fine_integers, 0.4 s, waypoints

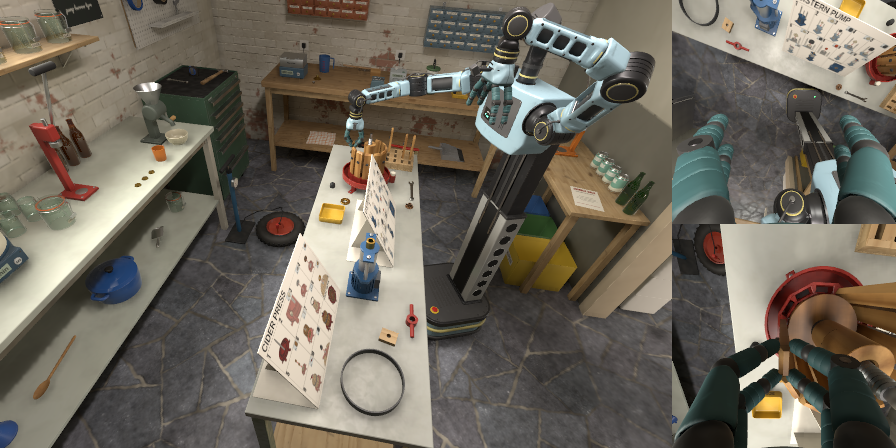R 577 -363 220, -1 0 -100, -96 30 1, 7, tips 19 -11 130, 19 13 131, -19 10 130, -19 -10 130. L 368 258 645, 0 0 -100, 0 -100 0, 112, tips 19 66 131, 19 -66 131, -19 -66 131, -19 66 131. Base. Camera 1007 1108 1022, -18 -73 -66, -98 20 6
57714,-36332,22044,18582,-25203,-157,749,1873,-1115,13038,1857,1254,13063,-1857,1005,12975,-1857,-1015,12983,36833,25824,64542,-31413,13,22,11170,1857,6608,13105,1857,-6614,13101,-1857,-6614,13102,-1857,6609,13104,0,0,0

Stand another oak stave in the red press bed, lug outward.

57717,-36343,21132,18591,-25206,-149,0,1830,-601,12837,1857,420,12753,-1857,541,12776,-1857,-593,12784,36820,25808,64551,-31422,14,9,11170,1857,6612,13103,1857,-6616,13100,-1857,-6616,13100,-1857,6616,13100,-16,-11,-2
